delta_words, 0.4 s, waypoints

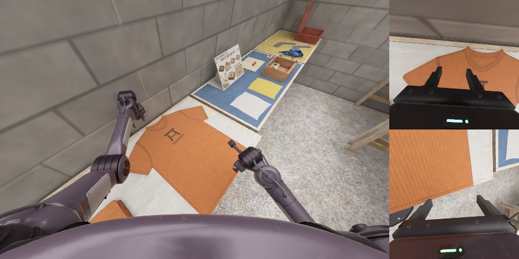R 247 620 283, 23 89 38, 67 -43 61, 110. L -350 613 529, -10 99 9, 65 0 76, 59. Base. Head 0 52. Camera 770, 0 79 61, 100 0 0

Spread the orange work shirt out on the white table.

R left 87 up 1 near 88 tipnear 23 ccw 6 tipleft 12 L left 1 down 7 near 1 tipaway 0 B500500500 E499500
